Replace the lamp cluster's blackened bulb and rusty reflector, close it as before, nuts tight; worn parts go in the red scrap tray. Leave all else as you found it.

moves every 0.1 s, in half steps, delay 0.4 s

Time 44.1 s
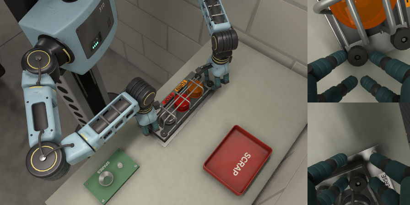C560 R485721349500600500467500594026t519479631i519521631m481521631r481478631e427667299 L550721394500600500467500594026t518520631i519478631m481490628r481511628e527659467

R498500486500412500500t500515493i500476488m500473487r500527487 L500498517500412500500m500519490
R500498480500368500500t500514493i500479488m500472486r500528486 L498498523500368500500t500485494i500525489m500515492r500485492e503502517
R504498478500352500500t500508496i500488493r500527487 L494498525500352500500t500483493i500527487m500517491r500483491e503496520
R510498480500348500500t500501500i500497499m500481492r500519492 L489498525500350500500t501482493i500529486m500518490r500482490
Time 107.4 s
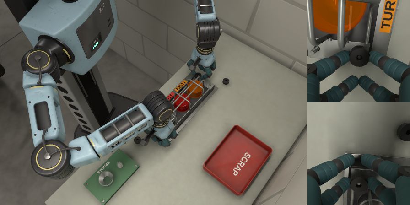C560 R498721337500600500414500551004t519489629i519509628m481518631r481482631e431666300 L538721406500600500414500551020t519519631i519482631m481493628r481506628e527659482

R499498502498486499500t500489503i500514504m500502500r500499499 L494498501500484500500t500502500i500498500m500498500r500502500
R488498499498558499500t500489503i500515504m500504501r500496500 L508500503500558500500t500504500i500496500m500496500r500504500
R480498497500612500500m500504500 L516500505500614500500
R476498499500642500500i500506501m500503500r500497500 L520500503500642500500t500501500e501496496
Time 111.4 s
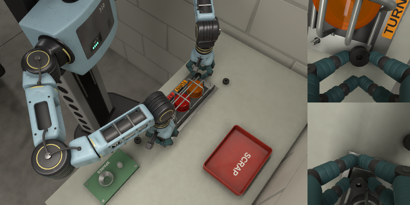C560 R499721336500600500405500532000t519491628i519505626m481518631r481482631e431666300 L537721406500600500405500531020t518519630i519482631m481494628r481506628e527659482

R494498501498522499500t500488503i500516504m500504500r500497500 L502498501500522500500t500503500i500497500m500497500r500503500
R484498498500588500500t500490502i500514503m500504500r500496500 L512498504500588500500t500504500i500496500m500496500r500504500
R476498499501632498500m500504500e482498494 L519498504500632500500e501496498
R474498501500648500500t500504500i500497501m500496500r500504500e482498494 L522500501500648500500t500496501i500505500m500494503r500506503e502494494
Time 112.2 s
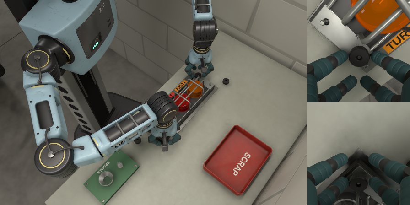C560 R500721336500600500400500505026t519479631i519521631m481522631r481478631e433665301 L535720406500600500400500505029t518523631i519478631m481490628r481510628e527659483

R503500500500476500500t500506498i500490496m500489496r500511496 L495498504498478499500t500491497i500514495m500512495r500488495
R510498493500412500500t500508497i500487495m500485494r500515494 L487498511498412499500t500490496i500516494m500512494r500487494
R518498493500370500500r500514495 L479498512498368499500t500489497i500516494m500509496e499502512
R521498495500352500500i500495498 L476498509500350500500r500493497e500498507
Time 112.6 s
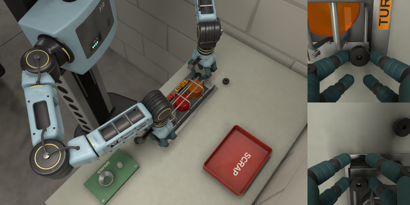C560 R497721338501600500429501570018t519482631i519516631m481519631r481480631e430665300 L538721405500600500429500570022t518520631i519481632m481487631r481513631e527658481

R522498501500350500500m500486495 L475498504500348500500
R520498503500358500500e522494507 L476498499500358500500t500493498i500512496m500505498r500495498
R514498505500396500500t500498501i500504501m500491497r500509497 L481498499500396500500t500497499i500504499m500502499r500498499
R506498505498446499500t500492502i500512503m500498499r500502499 L490498500500448500500t500501500i500499500m500499500r500501500
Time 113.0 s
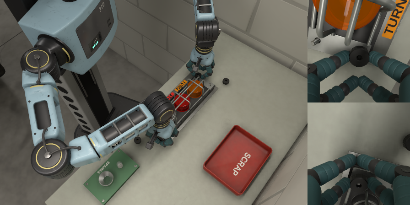C560 R499721336500600500405500532000t519490628i519505626m481518631r481482631e431665300 L537721406500600500405500532020t518518631i519482631m481494628r481506628e527659482

R493498502498522499500t500489503i500517504m500504500r500497500 L503498502500524500500t500503500i500497500m500497500r500503500
R483498500500588500500t500490502r500496500 L512498504500588500500t500505500i500495500m500495500r500505500
R476498499500632500500i500509502m500504500 L519500504500630500500r500504500
R474498501500648500500t500504500i500498501m500497500r500504500 L522500501500648500500t501495500i500506500m500494503r500506503
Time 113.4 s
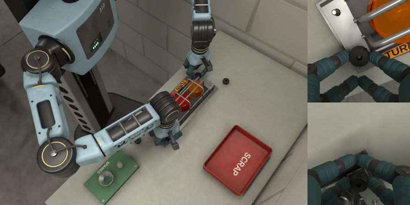C560 R502721337500600500408500460001t519489628i519506627m481518631r481481631e434665301 L533721406500600500408500460021t518519631i519482631m481493628r481507628e527658482

R475498507500650500500t500504500i500497500r500504500 L521500495500650500500t501495500i500506500e502496491
R478500509500642500500t500504500i500496500r500504500 L520498493500642500500t500495500i500506500e502494484
R484500508500604500500t500503500i500496500m500496500r500499500 L513498492500604500500t500498499i500504499m500501500r500499500
R491500506500552500500t500502500i500497499m500497499r500504499 L505498496500554500500t500494497i500509496m500507497r500493497
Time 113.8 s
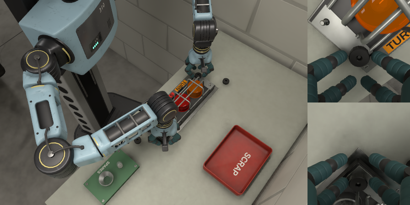C560 R500720336500600500400500505027t519478631i519521631m481522631r481478631e433665301 L535720406500600500400500505030t518524631i519477631m481489628r481511628e527659482

R503500500500476500500t500504498i500493497m500491497r500510497 L495500504500478500500t500490496i500515494m500513495r500488495
R512498494500412500500t500507497i500488495m500486495r500515495 L487498511500412500500t500490497i500516494m500512495r500488495
R519498494500370500500r500515495 L479498512500368500500e499500512
R522498497500352500500r500514495 L476498509500352500500t500490497e499500512
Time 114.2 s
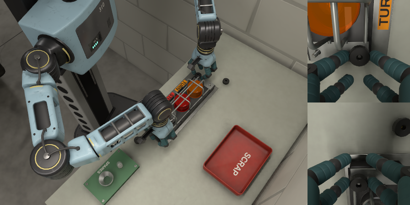C560 R497721337500600500429500570016t519484631i519516631m481519631r481479631e430665300 L538720405500600500429500570023t519520631i519481632m481486631r481514631e527658481

R522498501500350500500i500498499e522494507 L475498504500350500500e502502504
R521498505500358500500 L476498499500358500500t500493498i500512496m500504498r500496498e500502500
R514498505498396499500t500497501i500504502m500491497r500510497 L481498499500396500500t500498500i500504499m500501500r500499500
R506498505498446499500t500492502i500511504m500499499r500502499 L490498500500446500500t500501500i500499500m500499500r500501500
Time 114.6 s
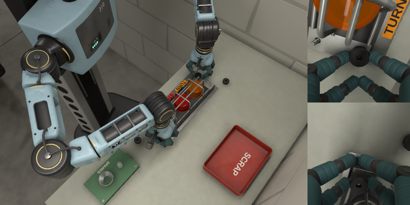C560 R499721336500600500405500532000t519490628i519506626m481518631r481482631e431665300 L537721406500600500405500531020t519519631i519482631m481494628r481506628e527659482

R493498502501522498500t500488503i500516504m500504500r500497500 L500498503500522500500t500503500i500497500m500497500r500503500
R483498500500588500500i500513503r500497500 L512498504500588500500t500504500i500496500m500496500r500504500
R476498499500632500500m500504501r500497500 L519500504500632500500
R474498501500648500500t500504500i500497501m500497500r500504500 L522500501500648500500t500495500i500506500m500494503r500506503e501496496
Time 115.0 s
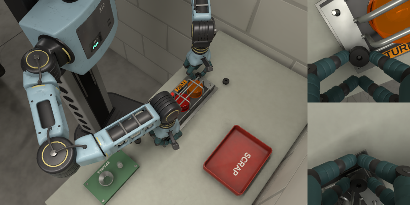C560 R502721336500600500408500460002t519489628i519507627m481518631r481481631e434664301 L533720406500600500408500460022t519519631i519482631m481493628r481507628e527659482

R475500507500650500500t500505500i500496500m500496500 L522500497500650500500t500495500i500506500e502492491
R478500509500642500500t500505500i500496500m500495500 L520498493500642500500t500495500i500506499
R484500508500602500500t500503500i500497500m500498500r500499500 L513498492500602500500t500498499m500501500r500499500
Rt500502499i500496499m500496499r500505498 Lt500495497i500510496m500507497r500493497
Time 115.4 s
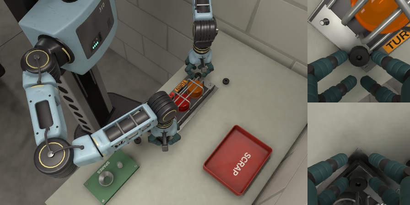C560 R500720336500600500400500505026t519479631i519521631m481522631r481478631e433665301 L535720406500600500400500505029t518523631i519478632m481490628r481510628e527659482

Rt500504498i500492497m500490497r500511497 Lt500491496i500515494m500513495r500488495
Rt500507497i500488495m500485495r500516495 Lt500490497i500515494m500512495r500489495
Li500515494
Rr500514495 Lr500494498
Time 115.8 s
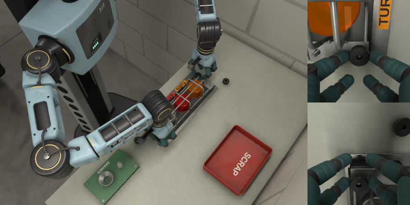C560 R497720337500600500429500570015t519485631i519516631m481519631r481480631e430666300 L539720405500600500428500570022t519520631i519481632m481486631r481513630e527658481

R499498504
R500498503500492500500 L498498503498494499500
R506498499500454500500 L492498507498456499500
R511498495500410500500m500486495 L486498509500410500500
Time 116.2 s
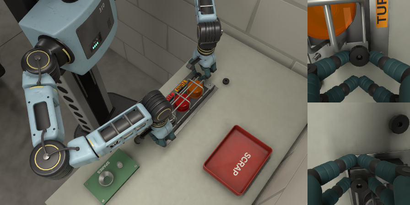C560 R497721337500600500432500573000t519491628i519505627m481519631r481482631e430666300 L539721405500600501431500573020t519519631i519483631m481494628r481507627e527658480

R518498496500372500500e515492503 L480498510499372502500e500500507
R521498498500354500500e519490504 L476498509500354500500
R522498501500348500500 L475498504500350500500
R521498505498356499500i500499500r500514495 L476498499500358500500t500493498i500511496m500504498r500496498
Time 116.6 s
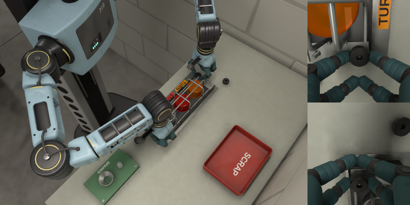C560 R497721337500600500423500564000t519491628i519505626m481519631r481482631e430666300 L538721405501600500423500564020t519519631i519483631m481494628r481506628e527658481

R512498507501394498500t500497500i500503501m500490496r500510496 L481498499500396500500t500498499i500504499m500501499r500499499
R505498506501446498500t500491502i500511503m500498499r500502499 L490498500498446499500t500501500i500499500m500499500r500501500
R493498502500522500500t500488503i500516504m500503500r500497500 L502498501500522500500t500503500i500497500m500497500r500503500
R483498500500586500500i500514503m500504500r500497500 L512498504500588500500t500504500i500496500m500496500r500504500e500496500
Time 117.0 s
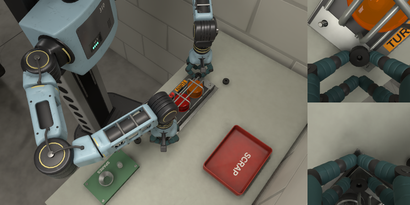C560 R501720336500600500401500490000t519491628i519505626m481518631r481482631e433665301 L535721406500600500401500489020t518519631i519483631m481494628r481506628e527658482

R476500499500630500500t500495501i500509502m500504500r500497500 L519498504500632500500e501494496
R474500501500648500500t500504500i500497501m500496500r500499500 L522500501500648500500t500496500i500505500m500494503r500506503e501494496
R475500507500650500500i500497501 L521500495500650500500t500496500e502494491
R478498509500642500500i500496500 L519500491500642500500t500496501
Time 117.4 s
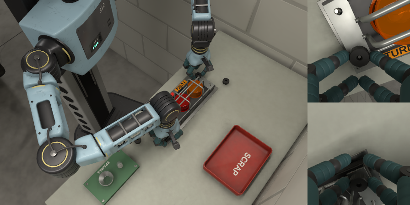C560 R502720337500600500406500467018t519481630i519516630m481520631r481479631e434665301 L534720406500600500406500466025t518521631i519480631m481492628r481508628e527659483

R486498509500604500500t500500499m500498500r500502500 L513498492500606500500t500499500i500503499
R492500507500552500500t500502499i500494498m500494498r500508498 L505498496500554500500t500496498i500508497m500505498r500495498
R503500500500476500500t500506498i500489496m500488496r500513496 L495500504500478500500t500492497i500514495m500511496r500489496
R512500494500412500500t500508498i500487495m500485494r500514495 L486500509500412500500t500490497i500516494m500513495r500487495
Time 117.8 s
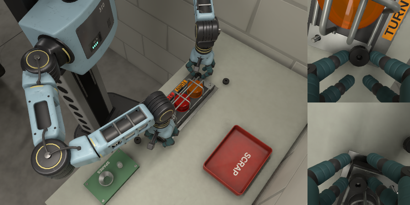C560 R498720337500600500411500546018t519483631i519518631m481519631r481478631e431665300 L537720406500600500411500545023t518520631i519481632m481486630r481514630e527658482

R520498493500370500500i500491496e516492505 L479498512500368500500t500491497e500500510
R522498497500352500500t500502499e521490505 L476498509498352499500t500490497i500516494e498498509
R524498501498348499500 L475498504498350499500e499500504
R521498505498356499500i500499500m500487495 L476498499500358500500t500493498i500512496m500505498r500495498e500502500
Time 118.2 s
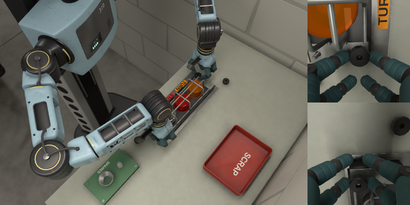C560 R497721337500600500424500565007t519487629i519510629m481518631r481481630e430666300 L538720405500600500424500565021t518519631i519482631m481492628r481508628e527658481

R515498506498392499500t500497501i500504502m500491497r500509498 L481498499500396500500t500498499i500504498m500502499r500498499
R505498506500444500500t500492502i500511503m500499499r500502499 L490498500500446500500t500501500i500499500m500499500r500501500
R493498502500520500500t500489502i500516504m500504500r500497500 L502498504500522500500t500503500i500497500m500497500r500503500
R483498500500586500500t500491502i500514503m500505500r500497500 L511498505500588500500t500504500i500496500m500496500r500504500
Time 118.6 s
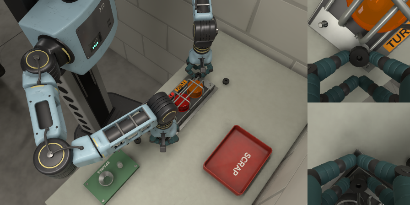C560 R501721336500600500400500490000t519490628i519505626m481518631r481481630e432665300 L535720406500600500401500489020t518519631i519482631m481494628r481506628e527658483

R477498501500630500500 L519500504500632500500e501498496
R476498502500648500500t500503501i500497501m500496501r500503501 L523500499500648500500t501496501i500506500m500494503r500506503e501496496
R477500508500650500500i500496500m500496500 L524500495500650500500t501496501i500506500e501498488
R478500509500642500500t500505500i500496500m500495500r500504500 L520498493500642500500t501495500e502498484
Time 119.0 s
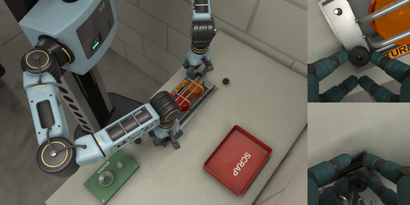C560 R502720336500600500406500467018t519481630i519516630m481520631r481479631e434664301 L534720406500600500406500466025t518521631i519480631m481492628r481508628e527659482

R483500510500604500500t500501500i500499500m500498500r500501500 L512498494500604500500t500498499i500504499m500500501r500500501e501500488
R491500506500554500500t500503499i500496499m500494498r500506498 L505500496500554500500t500494498i500509497m500507498r500493498e501498496
R503498500500478500500t500506498i500491497m500488496r500511496 L495500504500478500500t500491496i500514494m500512495r500488495
R512498494500412500500t500508496i500487495m500484494r500516494 L486498509500412500500t500490496i500516493m500512494r500488494
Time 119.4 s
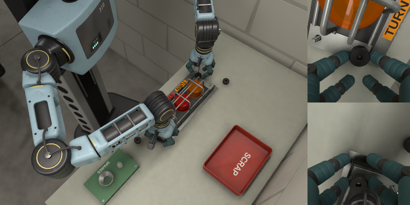C560 R498720337500600500411500546019t519482631i519517631m481519631r481480631e431665300 L537720406500600500411500546023t519520632i519481632m481486630r481514630e527658482

R519498494500368500500t500506497 L479498512500368500500t500490497i500517494m500509496r500491496
R522498497500350500500r500514495e521492505 L476498509500352500500e497500510
R523498502500348500500t500501500 L475498504500350500500e499500504
R521498505500356500500i500499500 L476498499500358500500t500492498i500512496m500505498r500495498e500500500
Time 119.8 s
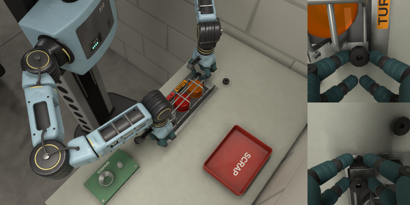C560 R497721337500600500424500565008t519487630i519512629m481518631r481481631e430666300 L538721405500600500424500565020t519519631i519482631m481493628r481507628e527658481

R514498508500394500500t500497501i500503501m500490496r500510496 L481498499500396500500t500497499i500504498m500502499r500498499e500502500
R505498506501446498500t500491502i500511503m500498499r500502499 L490498500500446500500t500501500i500499500m500499500r500501500
R493498502500522497500t500488503i500516504m500504500r500497500 L503498502500522500500t500503500i500497500m500497500r500503500
R483498500498586499500t500490502i500514503m500504500r500497500 L512498504500588500500t500504500i500496500m500496500r500504500
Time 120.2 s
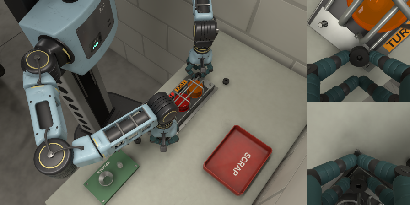C560 R501721336500600500401500490000t519491628i519505627m481518631r481482631e433665301 L535720406500600500401500489020t519519631i519483631m481494628r481506628e527658482

R477498501500630500500i500509502m500504500r500497500 L519500504498632499500e501498496
R475498504500648500500t500504500i500497501m500496500r500504500 L522500501498648499500t500495500i500506500m500494503r500506503e501496496
R477500508500650500500t500504500i500496500 L522500497500650500500t500495500i500506500e502492491
R478500509500642500500t500504500i500495500 L520498493500642500500t500495500
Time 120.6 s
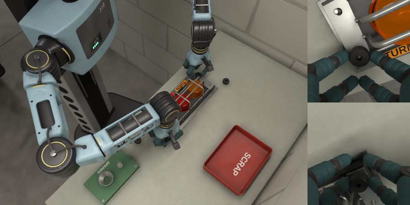C560 R502720336500600500406500467018t519481630i519516630m481520631r481479631e434664301 L534720406500600500406500466025t519521631i519480632m481492628r481508628e527659482

R484500508500604500500t500499500i500499500m500499500r500501500 L513498492500604500500t500498499i500504498m500501500r500499500
R491498506500552500500t500503499i500495498m500494498r500506498 L505498496500554500500t500494498i500510496m500507497r500493497
R503498500502476501500t500506498i500490496m500488496r500512496 L495500504500476500500t500491497i500515494m500513495r500487495
R512498494500412500500t500508497i500487495m500485494r500515494 L486498509500412500500t500490496i500516494m500512495r500488495
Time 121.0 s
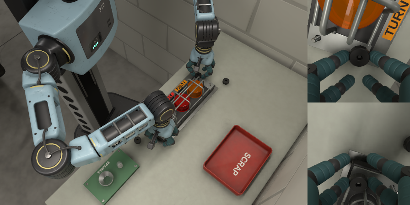C560 R498720337500600500411501546019t519482631i519517631m481519631r481480631e431665300 L537720406500600500411500546023t519520631i519481632m481486631r481514631e527658482

R518498493500370500500 L479498512500368500500t500489496i500516494e499500512
R521498495500352500500i500495498r500514495e521488505 L476498509500352500500
R522498501500350500500e521490505 L475498504500350500500t500490497
R521498505500358500500 L476498499500358500500
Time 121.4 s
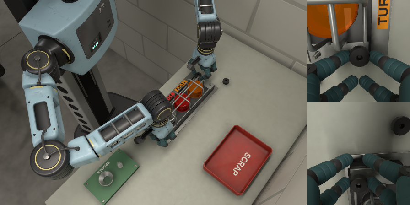C560 R497720337500600500424500565008t519486629i519511629m481518631r481481631e430666300 L538720405500600500424500565020t519519631i519483631m481493628r481507628e527658481

R514498505498398499500 L481498499500398500500
R506498505
R500498503501478498500
R498498503501494498500
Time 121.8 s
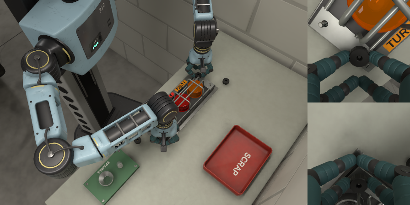C560 R501720336500600500401500489000t519490628i519505626m481518631r481481631e433665301 L535720406500600500401500489020t518519631i519483631m481494628r481506628e527658482

hold
hold
R498498503500498500500t500499501i500501501m500488496r500512496 L499498502498496499500t500495499i500508498m500503499r500497499
R496498502500502500500t500495502i500508503m500494498r500506498 L499498502498502499500t500501500i500501500m500501500r500500499
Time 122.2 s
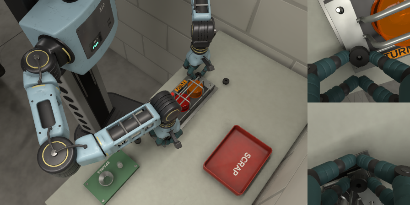C560 R503720337500600500410500456000t519490628i519505626m481518631r481481631e435664301 L533720406500600500410500456020t518519631i519482631m481494628r481506628e527658482

R490498500500544500500t500490503i500515504m500502500r500499500 L505498504500544500500t500502500i500498500m500498500r500502500
R481498499500592500500t500489502i500516503m500504500r500497500 L514500505500594500500t500504500i500496500m500496500r500504500
R476498499500632500500i500512502m500504500r500497500 L519500504500632500500i500496499m500496500r500504500
R474498501500648500500t500504500i500499501m500501500r500499500 L522500501500648500500t500495500i500502499m500493503r500507503
R477500508500650500500t500504500i500495500m500495499r500506499 L521498495500650500500t500495500i500501500e502496491
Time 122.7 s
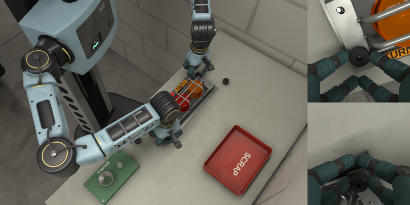C560 R503720337500600500410500456000t519489628i519505627m481518631r481481631e434665301 L533720406500600500410500456021t518519631i519482631m481494628r481506628e527658482

R480500510502642501500t500507498i500489497m500489497r500511497e492498497 L519498491500642500500t500495500i500501500e499494487
R486500509502604501500t500508497i500486495m500484495r500516495e500496500 L513498492498604499500t500498499i500503499m500501500r500499500
R491498506502554501500e500496500 L507498498500552500500t500495498i500509497m500508497r500492497
R501498498499478502500 L496500505500476500500t500491496i500514495m500513494r500487495
